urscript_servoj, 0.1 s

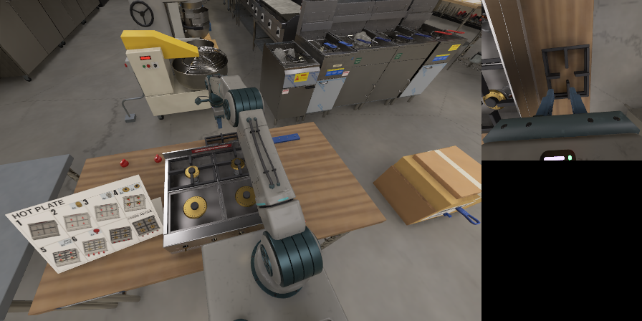R joints -3 61 5 52 -5 67 -82, 745 61 221, 0 0 -100, 100 -1 0, 30. Torso joints 604. Base. Head -14 52. Camera -3 132 848, 60 -15 -78, -24 -97 0
servoj([-0.0489, 1.0626, 0.0927, 0.9101, -0.0841, 1.1712, -1.4381])
rq_move(184)
set_torso([0.604])
set_base([0.000, 0.000, 0.0000])
set_head([-0.2442, 0.9016])

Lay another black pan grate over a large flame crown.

servoj([-0.0316, 1.1939, 0.0917, 0.7863, -0.0910, 1.1571, -1.4634])
set_base([0.000, 0.000, 0.0003])
set_head([-0.2464, 0.9023])
